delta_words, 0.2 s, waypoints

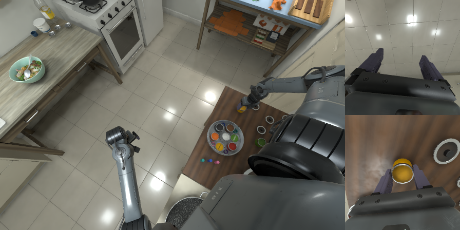R 506 902 408, 0 100 0, 100 0 0, 53. L -241 791 130, 0 100 0, -69 0 -72, 94. Base. Camera 940, 0 93 36, 100 0 0

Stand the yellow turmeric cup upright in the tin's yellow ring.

R left 5 up 32 near 6 tipaway 0 close 5 L right 0 B500500500
